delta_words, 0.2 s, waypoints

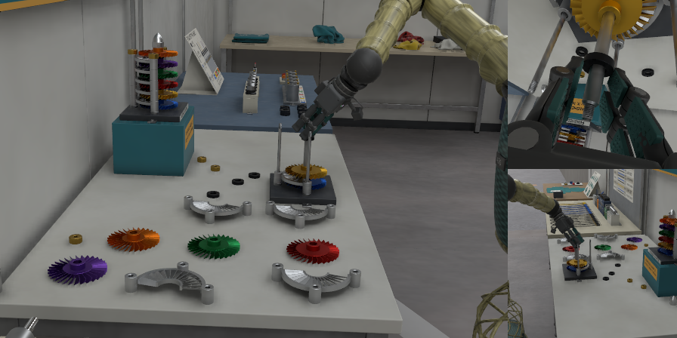R 150 401 1644, -54 77 35, -53 1 -85, 31. Base. Camera 579, 1 30 95, 100 -3 0

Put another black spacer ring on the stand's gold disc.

R right 1 down 44 tipaway 0 close 30 B500500500
